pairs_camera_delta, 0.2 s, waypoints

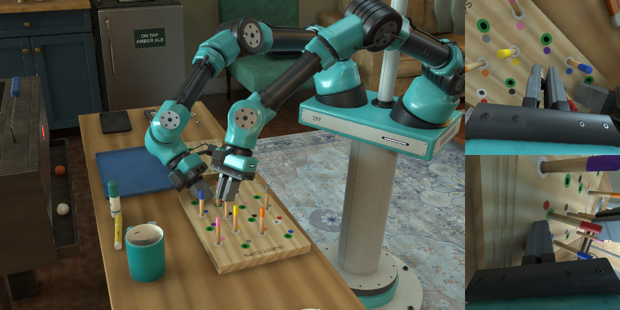R -70 105 1280, 60 79 -14, 50 -50 -71, 0. L -16 94 1187, -26 96 11, -79 -28 54, 9. Camera 709, 0 -89 -45

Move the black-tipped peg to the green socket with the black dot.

R: position x=+0 y=+5 z=+3 rotation rx=+0.2 ry=-0.2 rz=+0.3 grip=+1 | L: position x=+0 y=-1 z=-1 grip=-9
